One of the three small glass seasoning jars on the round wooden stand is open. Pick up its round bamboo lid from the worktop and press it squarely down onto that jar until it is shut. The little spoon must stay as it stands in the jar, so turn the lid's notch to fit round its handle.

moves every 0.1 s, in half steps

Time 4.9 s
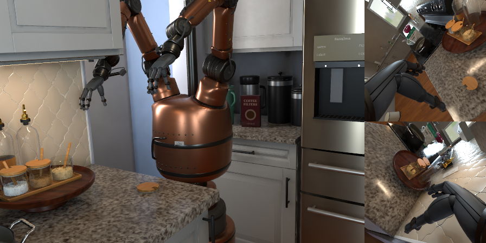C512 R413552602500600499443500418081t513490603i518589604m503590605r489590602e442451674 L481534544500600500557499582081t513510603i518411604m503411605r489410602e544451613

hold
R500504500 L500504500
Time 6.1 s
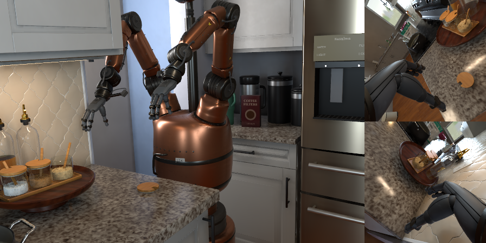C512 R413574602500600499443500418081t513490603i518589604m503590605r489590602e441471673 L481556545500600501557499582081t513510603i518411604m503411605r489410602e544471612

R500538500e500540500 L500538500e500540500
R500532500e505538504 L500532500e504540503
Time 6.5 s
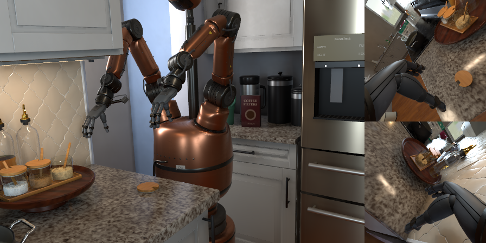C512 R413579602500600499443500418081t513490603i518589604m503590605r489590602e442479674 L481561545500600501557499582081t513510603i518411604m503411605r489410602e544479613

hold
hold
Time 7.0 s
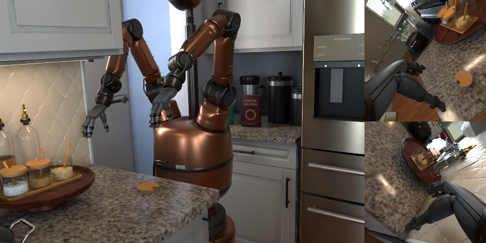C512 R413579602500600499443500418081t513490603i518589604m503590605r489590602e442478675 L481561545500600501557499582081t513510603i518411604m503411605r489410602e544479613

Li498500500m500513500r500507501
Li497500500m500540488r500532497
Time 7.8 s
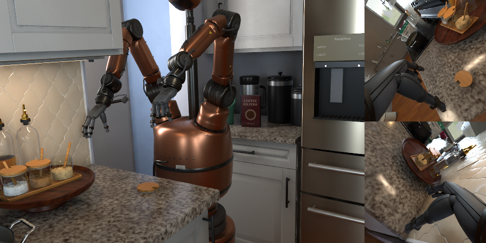C512 R413579602500600499443500418081t513490603i518589604m503590605r489590602e442479674 L481561544500600501557499582061t513511603i513411604m505463563r492466557e544479613

L498502501499506498500m500500499
L498506501499516498500
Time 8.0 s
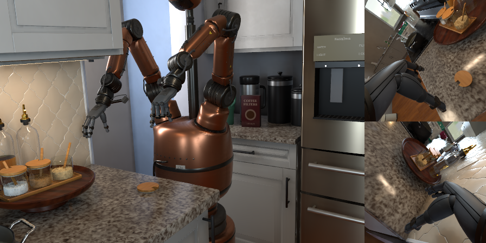C512 R413579602500600499443500418081t513490603i518589604m503590605r489590602e442478674 L481561545501600500558499581061t513511603i513411604m505463563r492466556e544479613

L496512500496530497500
L493518499493544495500
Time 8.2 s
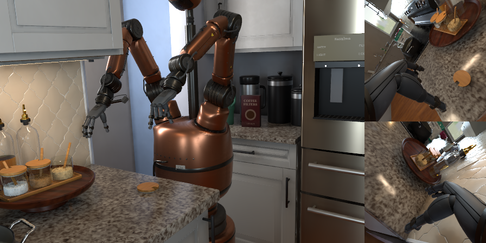C512 R413579602500600499443500418081t513490603i518589604m503590605r489590602e442478674 L480563545502600498570500572061t513511603i513411604m505463562r492466556e545480611

L491524500492556493500
L488530499490562494500
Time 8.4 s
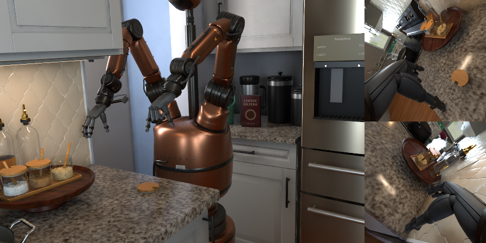C512 R413579602500600499443500418081t513490603i518589604m503590605r489590602e442478674 L479566544504600495584500555061t513511603i513411604m505463562r492466556e547482607

L488534499490564494500
L487534500488564495500
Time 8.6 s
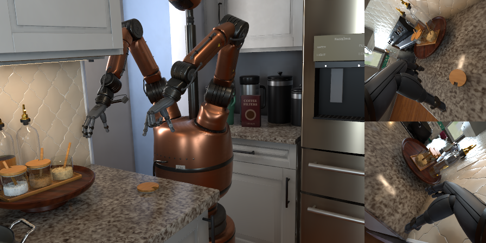C512 R413579602500600499443500418081t513490603i518589604m503590605r489590602e442479675 L477570544504599490594499533061t513511603i513411604m505463562r492466556e550486601

L487532500487564497500
L487532500487566497500
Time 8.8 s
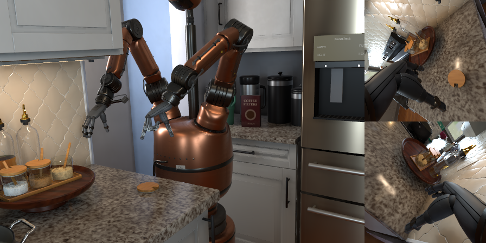C512 R413579602500600499443500418081t513490603i518589604m503590605r489590602e442478674 L476573544502599484600500509061t513511603i513411604m505463562r492466556e553491596

L488534499488566499500
L488536499489564501500
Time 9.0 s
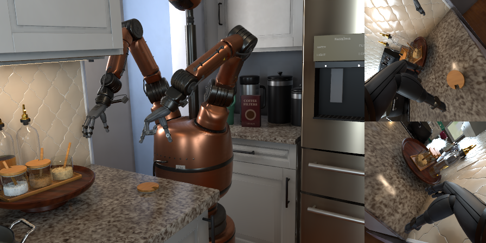C512 R413579602500600499443500418081t513490603i518589604m503590605r489590602e442478675 L474577544497598480599500485061t513511603i513411604m505463562r492466556e555498590

L488534499488564504500
L488532499488564504500e511574452
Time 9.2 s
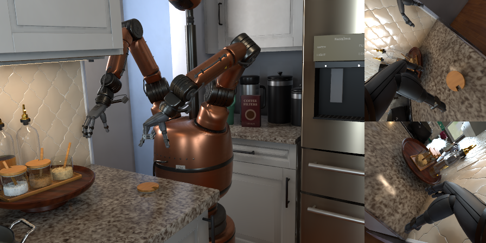C512 R413579602500600499443500418081t513490603i518589604m503590605r489590602e442478674 L473581544490597477592500461061t513511603i513411604m505463562r492466556e557505584

L488534499489564505500
L490534498490564507500
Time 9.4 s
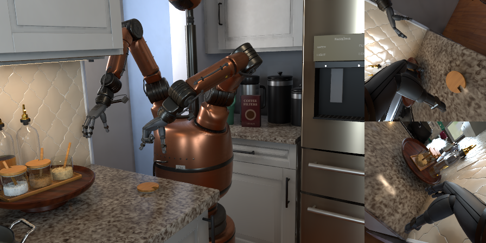C512 R413579602500600499443500418081t513490603i518589604m503590605r489590602e442479675 L471584543482596477580500440061t513511603i513411604m505463562r492466556e557514579

L490534498490564507500
L490534498493564508500
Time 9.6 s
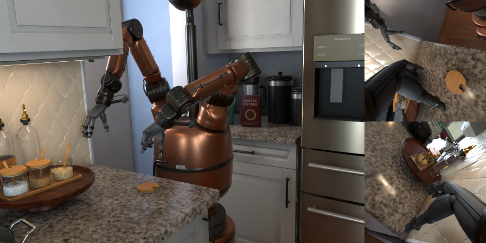C512 R413579602500600499443500418081t513490603i518589604m503590605r489590602e442479675 L470588543474594479563500422061t513511603i513411604m505463562r492466556e555522575

L490534498494564510500
L489534497494564510500
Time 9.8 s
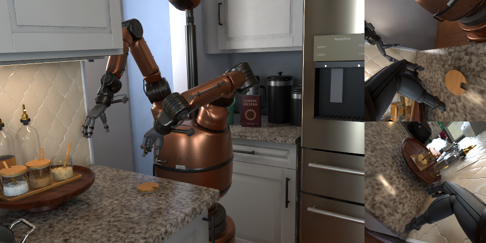C512 R413579602500600499443500418081t513490603i518589604m503590605r489590602e442479675 L469592543466593484542500409061t513511603i513411604m505463562r492466556e552529572

L491536496494564510500
L494534496497564511500
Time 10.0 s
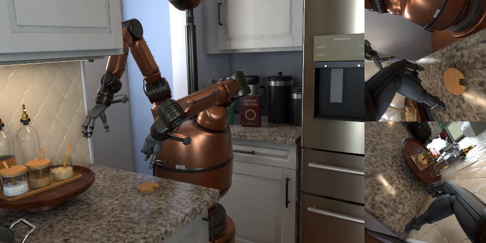C512 R413579602500600499443500418081t513490603i518589604m503590605r489590602e442479675 L468596543459591492519500402061t513511603i513411604m505463562r492466556e546536569

L496530497498562510500
L496528497500558509500
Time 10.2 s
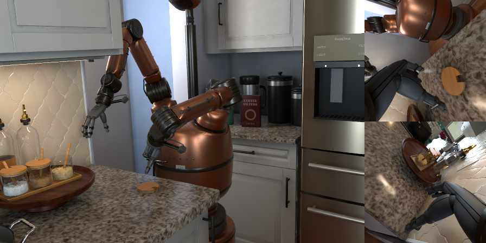C512 R413579602500600499443500418081t513490603i518589604m503590605r489590602e442479675 L467599543455589502496500400061t513511603i513411604m505463562r492466556e538542568

L496524497500550509500
L497520499501540506500
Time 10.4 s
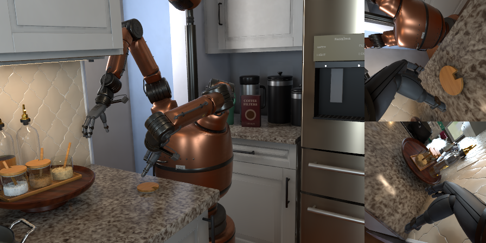C512 R413579602500600499443500418081t513490603i518589604m503590605r489590602e442479674 L467602543453587511478500402061t513511603i513411604m505463562r492466556e530547569

L499514498500528504500
L500510500501516502500
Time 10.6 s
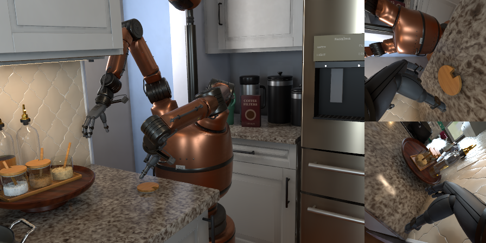C512 R413579602500600499443500418081t513490603i518589604m503590605r489590602e442479674 L467603543453587515469500405061t513511603i513411604m505463562r492466556e525549569

L501506502500508500500
hold
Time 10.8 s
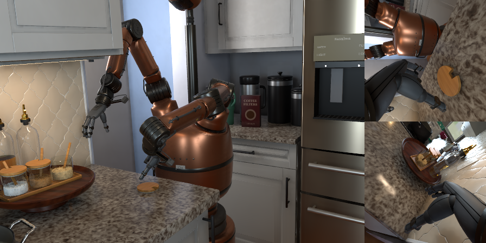C512 R413579602500600499443500418081t513490603i518589604m503590605r489590602e442479674 L467604543453587516467500406061t513511603i513411604m505463562r492466556e523550570

hold
L499510498
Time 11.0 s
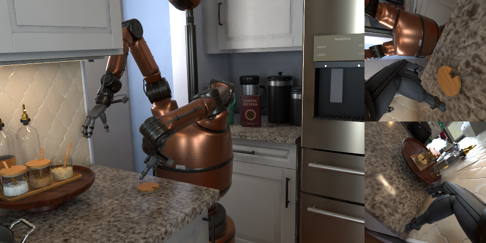C512 R413579602500600499443500418081t513490603i518589604m503590605r489590602e442479674 L467604543453587516467500406061t513511603i513411604m505463562r492466556e523550570

L499524498
L497534499
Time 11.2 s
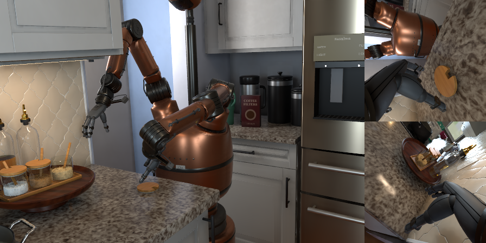C512 R413579602500600499443500418081t513490603i518589604m503590605r489590602e442479674 L466607543453587516467500406061t513511603i513411604m505463562r492466556e522552570

L497536499
L500536500
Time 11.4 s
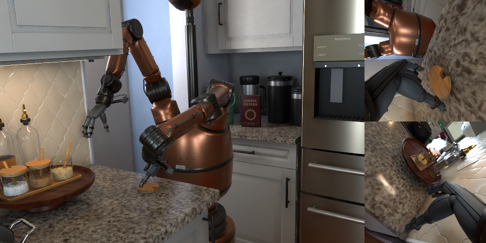C512 R413579602500600499443500418081t513490603i518589604m503590605r489590602e442479674 L466611543453587516467500406061t513511603i513411604m505463562r492466556e520555570

L502532499
L500524500
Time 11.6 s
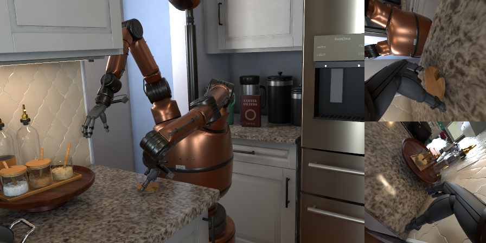C512 R413579602500600499443500418081t513490603i518589604m503590605r489590602e442479674 L466614542453587516467500406061t513511603i513411604m505463562r492466556e519557571

L500516500
L500508500
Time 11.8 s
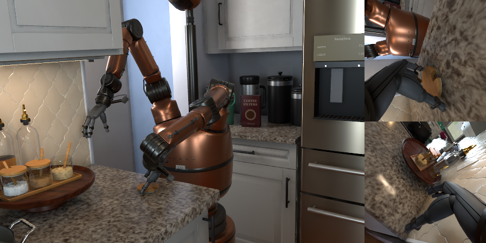C512 R413579602500600499443500418081t513490603i518589604m503590605r489590602e442479674 L466616542453587516467500405061t513511603i513411604m505463562r492466556e519558571

hold
hold
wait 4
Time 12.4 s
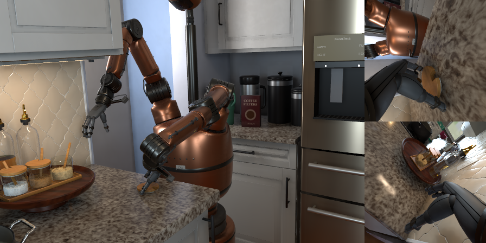C512 R413579602500600499443500418081t513490603i518589604m503590605r489590602e442479674 L466616542453587516467500405061t513511603i513411604m505463562r492466556e518558571

hold
Lt500495501i500505501
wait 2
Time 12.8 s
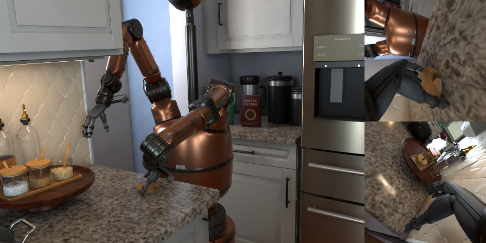C512 R413579602500600499443500418081t513490603i518589604m503590605r489590602e442479674 L466616542453587516467500405054t513506604i513416605m505463562r492466556e518558571

Lt500493500i500507500
hold
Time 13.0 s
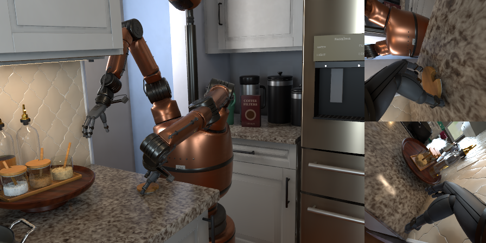C512 R413579602500600499443500418081t513490603i518589604m503590605r489590602e442479674 L466616542453587516467500405050t513504604i513418605m505463562r492466556e518558571

Lt500496500i500504500
Lt500493502i500508502m500500499r500500499
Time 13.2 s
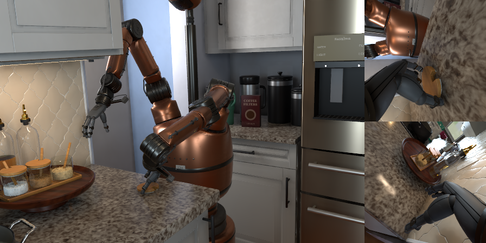C512 R413579602500600499443500418081t513490603i518589604m503590605r489590602e442479674 L466616542453587516467500405050t513503604i513418605m505463562r492466556e518558571

Lt500485502i500516502m500500497r500500497
Lt500478501i500523501
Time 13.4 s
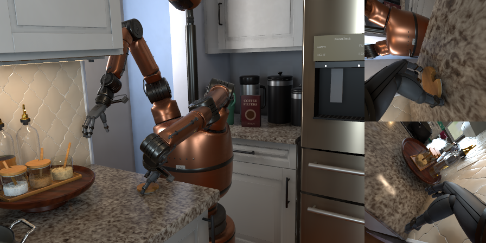C512 R413579602500600499443500418081t513490603i518589604m503590605r489590602e442479674 L466616542453587516467500405049t513503605i513420605m505463561r492466554e518558571

Lm500500497
L498490501501498502500t501478500i501522500m500500497r500500498
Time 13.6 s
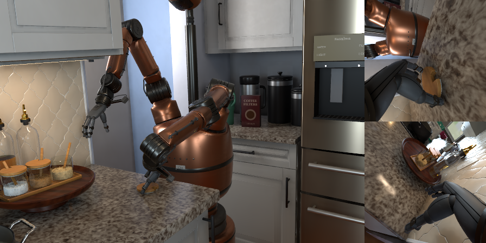C512 R413579602500600499443500418081t513490603i518589604m503590605r489590602e442479674 L466616542453587516467500405048t513502605i512420605m505463559r492466553e518558571

L498478501501494502500r500500498
L496462500500484500500m500500497r500500498
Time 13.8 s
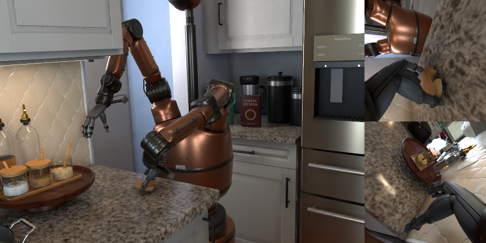C512 R413579602500600499443500418081t513490603i518589604m503590605r489590602e442479674 L466614542452586516469500405048t513502604i512420605m505463558r492466552e520557571

L488446499500468500500
L474432498500456500500t500478501m500500497r500500498
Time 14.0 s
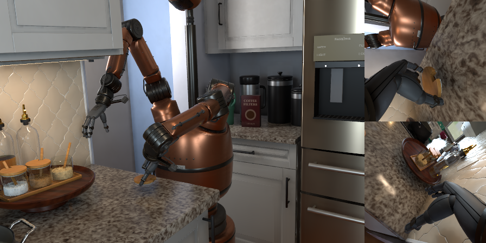C512 R413579602500600499443500418081t513490603i518589604m503590605r489590602e442479674 L464607542451587508485500401048t513502604i512420605m505463556r492466551e526552569

L461426493500450500500
L444426491501448502500
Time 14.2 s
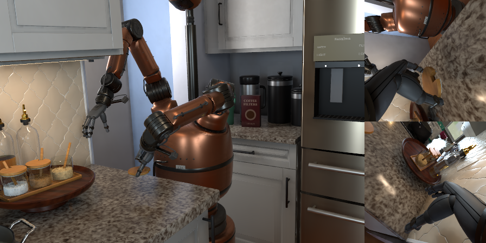C512 R413579602500600499443500418081t513490603i518589604m503590605r489590602e442479674 L459598540450587498504500400048t513503605i513420605m505463554r492466549e531546569

L431432488501448502500m500499498r500499498e509464504
L424438487501446502500
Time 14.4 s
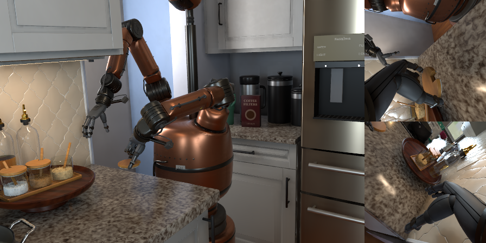C512 R413579602500600499443500418081t513490603i518589604m503590605r489590602e442479674 L450591539451587488524500403048t513503605i513420605m505463553r492465548e532542569

L419448487500446500500
L413452488500446500500
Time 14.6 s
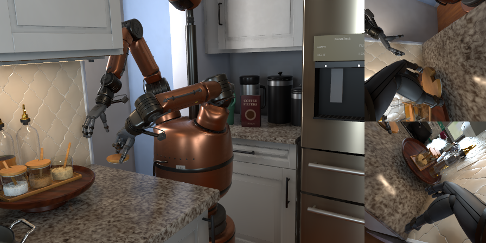C512 R414579602500600499443500418081t513490603i518589604m503590605r489590602e442479675 L442586537455587479543500410049t513503605i513420605m505462553r492465548e530538570

L409458488500446500500r500499499
L407464489499446503500
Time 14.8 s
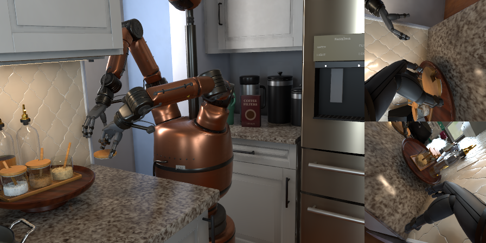C512 R413579602500600499443500418081t513490603i518589604m503590605r489590602e442479675 L432582535461587470561500421049t513503605i513420605m505462553r492464547e525534571

L406470492498446501500
L406476496498446501500
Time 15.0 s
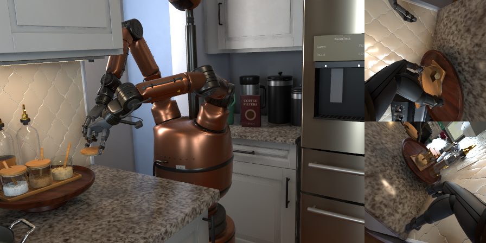C512 R413579602500600499443500418081t513490603i518589604m503590605r489590602e442479675 L421579534467587463576500434049t513503605i513420605m505462553r492464547e519531574

L408482500498446501500
L413488506500446500500
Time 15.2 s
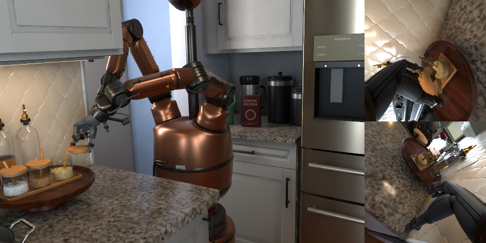C512 R413579602500600499443500418081t513490603i518589604m503590605r489590602e442479675 L412577534475587457587501451049t513503605i513420605m505462553r492464547e511528577

L424492510500448500500
L437496512498452501500
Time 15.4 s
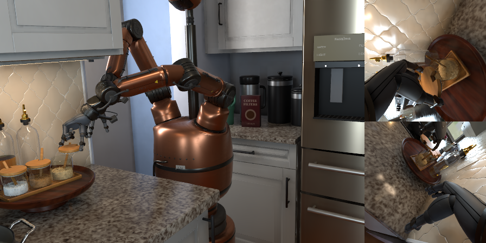C512 R413579602500600499443500418081t513490603i518589604m503590605r489590602e442479675 L404577536484587454595501469049t513503605i513420605m505462553r492464547e502525582

L449500515498460501500
L463502515498472501500
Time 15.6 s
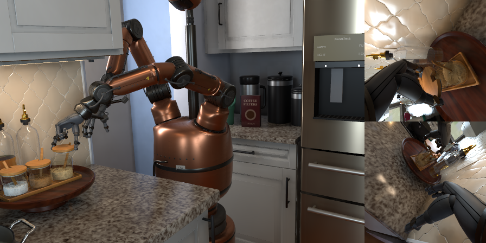C512 R413579602500600499443500418081t513490603i518589604m503590605r489590602e442479675 L399577537490587452598501482049t513503605i513421605m505462553r492464547e495523588

L476504515497486499500
L485502510
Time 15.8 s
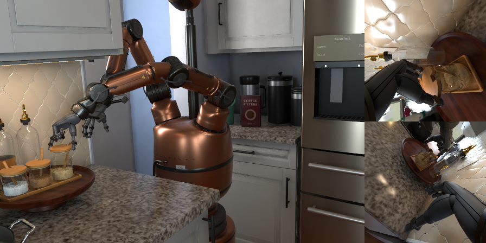C512 R413579602500600499443500418081t513490603i518589604m503590605r489590602e442479675 L397577539492586450599500485049t513503605i513421605m505462553r492464547e492523591

L494502505500498500500
hold
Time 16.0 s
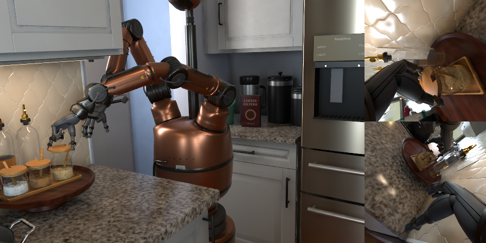C512 R413579602500600499443500418081t513490603i518589604m503590605r489590602e442479675 L396578539493587451599501486049t513503605i513421605m505462553r492464547e491523591

L502498499
hold
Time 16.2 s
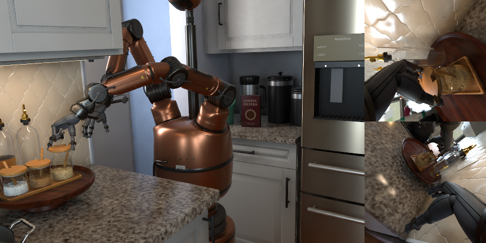C512 R413579602500600499443500418081t513490603i518589604m503590605r489590602e442479675 L396577539492587451599501486049t513503605i513421605m505462553r492464547e491523591

L500504500500502500500
L497512499
